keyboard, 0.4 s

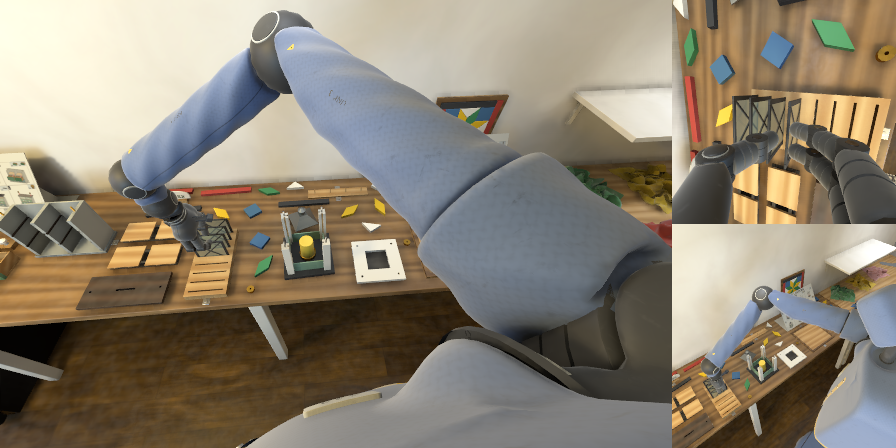R -441 752 563, -2 95 31, 8 31 -95, 13, tips 0 -19 177, 15 16 178, -15 17 178. Base. Camera 898, 0 77 64, 100 0 0

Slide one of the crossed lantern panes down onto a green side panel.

> f1 x1
